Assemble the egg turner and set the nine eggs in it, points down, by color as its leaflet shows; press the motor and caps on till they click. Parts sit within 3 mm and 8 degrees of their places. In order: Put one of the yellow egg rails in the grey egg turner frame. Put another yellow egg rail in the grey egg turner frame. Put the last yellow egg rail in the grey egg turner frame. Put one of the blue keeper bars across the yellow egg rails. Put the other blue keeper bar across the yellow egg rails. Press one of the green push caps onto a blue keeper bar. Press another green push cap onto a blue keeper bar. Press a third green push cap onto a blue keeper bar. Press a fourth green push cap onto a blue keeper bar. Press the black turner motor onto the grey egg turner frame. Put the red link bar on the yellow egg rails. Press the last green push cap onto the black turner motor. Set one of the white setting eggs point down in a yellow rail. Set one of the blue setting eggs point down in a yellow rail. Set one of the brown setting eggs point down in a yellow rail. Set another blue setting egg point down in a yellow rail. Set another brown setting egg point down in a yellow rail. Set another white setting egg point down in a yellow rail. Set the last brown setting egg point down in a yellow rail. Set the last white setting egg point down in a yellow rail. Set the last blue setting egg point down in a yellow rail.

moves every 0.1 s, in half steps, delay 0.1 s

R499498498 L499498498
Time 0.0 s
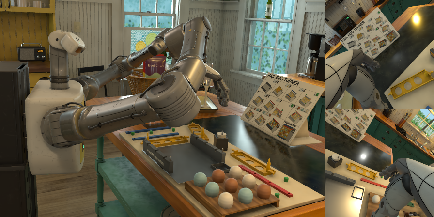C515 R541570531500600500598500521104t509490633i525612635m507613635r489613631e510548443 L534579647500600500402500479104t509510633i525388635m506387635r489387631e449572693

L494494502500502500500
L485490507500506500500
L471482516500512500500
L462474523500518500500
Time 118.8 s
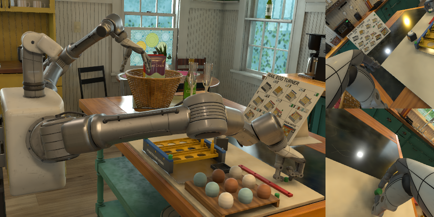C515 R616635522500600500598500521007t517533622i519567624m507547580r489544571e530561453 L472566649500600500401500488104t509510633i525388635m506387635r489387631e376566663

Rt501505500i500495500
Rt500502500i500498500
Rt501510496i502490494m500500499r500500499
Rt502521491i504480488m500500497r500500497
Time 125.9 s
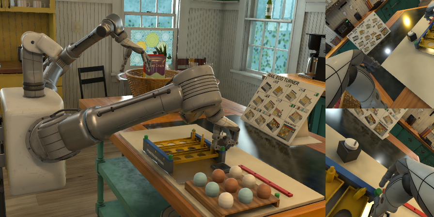C515 R564621551500600500589500545014t516529622i518572624m507547580r489544571e525544454 L472566649500600500401500488104t509510633i525388635m506387635r489387631e376566663

hold
R499480498
R499456498e490476503
R499432496e483464501
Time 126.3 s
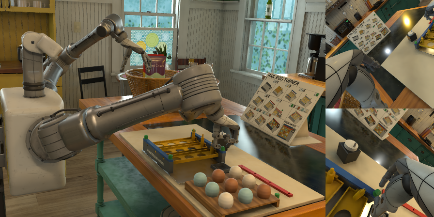C515 R564618552500600500589500545014t516529622i518572624m507547580r489544571e524544454 L472566649500600500401500488104t509510633i525388635m506387635r489387631e376566663

R499420496e480462498
R499430498
R499450498
R499474498
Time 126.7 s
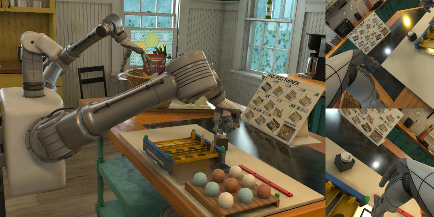C515 R564603551500600500589500545014t516529622i518572624m507547580r489544571e520536453 L472566649500600500401500488104t509510633i525388635m506387635r489387631e376566663

hold
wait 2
Rt500500501i500502502m499500501
Rt498493507i500510508m499501512
Rt495479512i502525512m498515536
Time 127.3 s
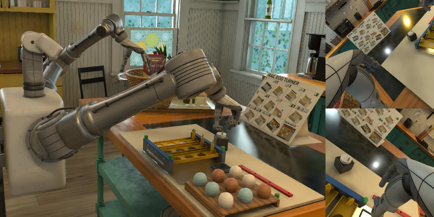C515 R564601551500600500589500545014t516529622i518572624m507547580r489544571e520535453 L472566649500600500401500488104t509510633i525388635m506387635r489387631e376566664

Rt494467510i503534508m499539549
Rt495470504i507527503m501560540
Ri506513499m502548518
Rt499492498i504504499m502529503
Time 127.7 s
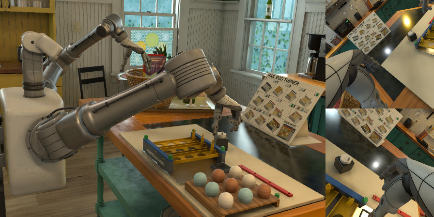C515 R564601551500600500589500545082t510498635i521609636m505583633r489544571e520535453 L472566649500600500401500488104t509510633i525388635m506387635r489387631e376566663

hold
hold
R500500510500504500500t501505501i501499500m500495500
R503504526500508500500t501508501i501496500m500491500
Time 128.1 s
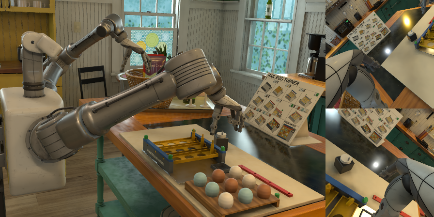C515 R564601551500600500589500545104t509490633i525610636m507612636r489544571e520535453 L472566649500600500401500488104t509510633i525388635m506387635r489387631e376566663

R505506547500514500500t502511501i500494500m500489500
R505508563500518500500t502510500i500496499m500489500
R507510577500522497500t502510500i500497498m500489500e501506602
R507512585500524497500t501508500i500496499m500495500e496510615
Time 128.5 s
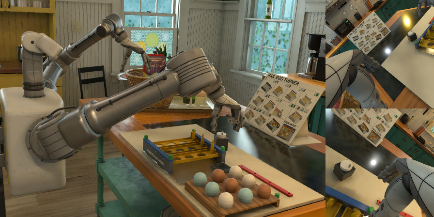C515 R565603561499600500593501536082t511502634i525601637m507600636r489544571e521535465 L472566649500600500401500488104t509510633i525388635m506387635r489387631e376566664

R507512587502526499500t501503500i500493499m500496500e493518617
R506512586502526499500t500499500i500501500m500499500e487524617
R507512577500522497500t500510499i500497500m500493499r500500499
R506510567500520497500t500500499m500499500r500500501
